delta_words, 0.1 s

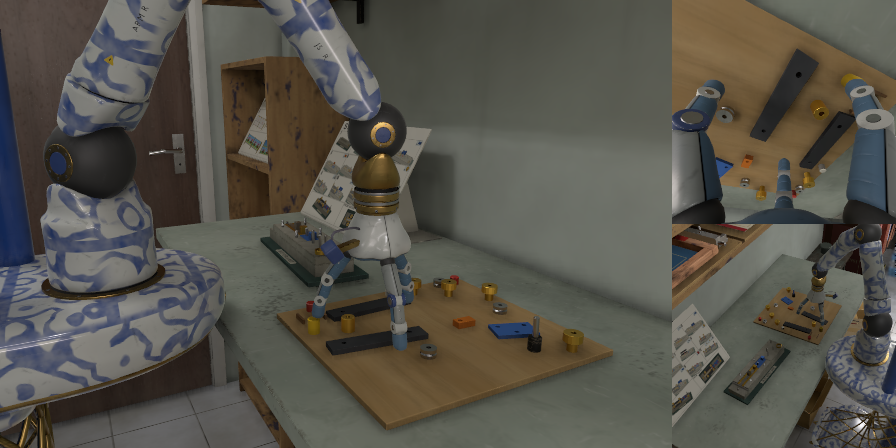R 52 301 698, 0 100 5, -32 -4 94, 142, tips 0 -79 147, 70 40 147, -70 40 147. Base. Camera 351, 0 24 97, 100 1 0

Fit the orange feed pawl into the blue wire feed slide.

Rt500498499i501501500m500500500
